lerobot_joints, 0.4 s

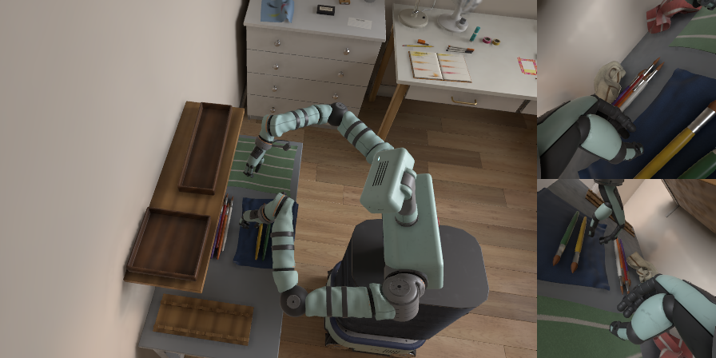R joints 82 74 -43 94 121 -75 4, 631 -221 868, 4 5 -100, 59 81 7, 16, tips 13 25 104, 18 53 105, 4 54 106. L joints 94 29 -51 95 84 -124 113, 610 -17 835, 0 0 -100, -100 2 0, 17, tips 13 -25 105, 18 -53 106, 3 -54 106. Torso joints 85. Base. Camera 523 629 2111, 3 -55 -83, -99 -12 4
{"right_j1.pos": 82.0, "right_j2.pos": 73.7, "right_j3.pos": -43.3, "right_j4.pos": 94.0, "right_j5.pos": 120.6, "right_j6.pos": -74.8, "right_j7.pos": 4.3, "right_grip.pos": 20, "right_thumb_x.pos": 12.9, "right_thumb_y.pos": 24.9, "right_thumb_z.pos": 104.2, "right_index_x.pos": 17.7, "right_index_y.pos": 53.2, "right_index_z.pos": 105.3, "right_middle_x.pos": 3.9, "right_middle_y.pos": 53.5, "right_middle_z.pos": 105.6, "left_j1.pos": 94.4, "left_j2.pos": 29.3, "left_j3.pos": -51.3, "left_j4.pos": 95.5, "left_j5.pos": 84.2, "left_j6.pos": -123.8, "left_j7.pos": 112.9, "left_grip.pos": 20, "left_thumb_x.pos": 12.5, "left_thumb_y.pos": -24.5, "left_thumb_z.pos": 105.0, "left_index_x.pos": 18.1, "left_index_y.pos": -53.5, "left_index_z.pos": 105.8, "left_middle_x.pos": 3.4, "left_middle_y.pos": -53.8, "left_middle_z.pos": 105.8, "t1.pos": 84.8, "forward.pos": 0.0, "left.pos": 0.0, "turn_left.pos": 0.0}

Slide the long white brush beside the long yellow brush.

{"right_j1.pos": 82.0, "right_j2.pos": 73.7, "right_j3.pos": -43.3, "right_j4.pos": 94.1, "right_j5.pos": 120.6, "right_j6.pos": -74.8, "right_j7.pos": 4.3, "right_grip.pos": 20, "right_thumb_x.pos": 13.0, "right_thumb_y.pos": 25.0, "right_thumb_z.pos": 104.2, "right_index_x.pos": 17.7, "right_index_y.pos": 52.9, "right_index_z.pos": 105.2, "right_middle_x.pos": 3.9, "right_middle_y.pos": 53.4, "right_middle_z.pos": 105.6, "left_j1.pos": 96.6, "left_j2.pos": 25.5, "left_j3.pos": -49.5, "left_j4.pos": 80.1, "left_j5.pos": 76.2, "left_j6.pos": -113.7, "left_j7.pos": 99.1, "left_grip.pos": 20, "left_thumb_x.pos": 12.6, "left_thumb_y.pos": -24.2, "left_thumb_z.pos": 105.0, "left_index_x.pos": 18.1, "left_index_y.pos": -53.6, "left_index_z.pos": 105.8, "left_middle_x.pos": 3.4, "left_middle_y.pos": -53.9, "left_middle_z.pos": 105.8, "t1.pos": 84.8, "forward.pos": 0.0, "left.pos": 0.0, "turn_left.pos": 0.0}
